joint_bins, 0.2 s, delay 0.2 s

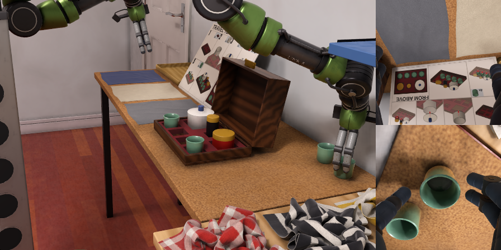R joints 38 38 31 43 -55 98, 594 -541 826, 0 0 -100, -92 -39 0, 68, tips 0 -43 145, 12 42 147, -12 42 147. L joints -7 -9 124 -31 -85 -113, 470 217 998, 22 -13 -97, 50 87 0, 126, tips 0 75 145, 12 -74 147, -12 -74 147. Torso joints 741. Base. Camera -286 -1079 1263, 55 75 -35, 81 -58 3

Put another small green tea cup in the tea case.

128 128 127 128 128 128 139 128 128 128 128 128 128 128 128 128 128 128 128 128 128 128 255 128 128 128 128 128 128 128 128 128 128 128 128 128
